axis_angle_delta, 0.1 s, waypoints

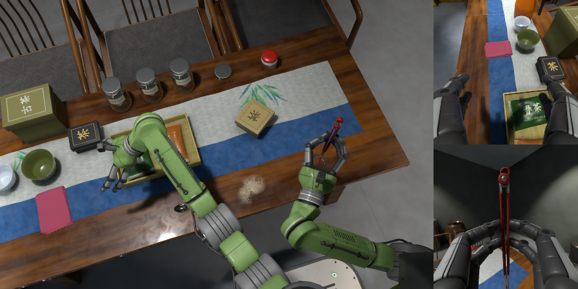R 458 -54 334, 77 -62 17, -63 -78 1, 7, tips 18 -12 144, 18 11 143, -18 11 143, -18 -11 143. L 627 558 198, 9 67 -74, 99 -13 0, 126, tips 18 71 147, 18 -71 147, -18 -71 147, -18 71 147. Camera 139 299 1275, 39 -6 -92, -29 -96 -6

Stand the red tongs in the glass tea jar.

right position: 0.0 0.0 -0.4; gripper: 0.0; thumb: 0.0 1.9 -1.0; index: 0.0 -2.8 -1.7; middle: 0.0 -2.1 -1.0; ring: 0.0 2.4 -1.3
left position: 0.0 0.0 0.0; rotation: -0.89 -0.09 -0.44 0.3; gripper: 12.6; thumb: 0.0 0.0 0.0; index: 0.0 0.1 0.0; middle: 0.0 0.0 0.0; ring: 0.0 0.0 0.0
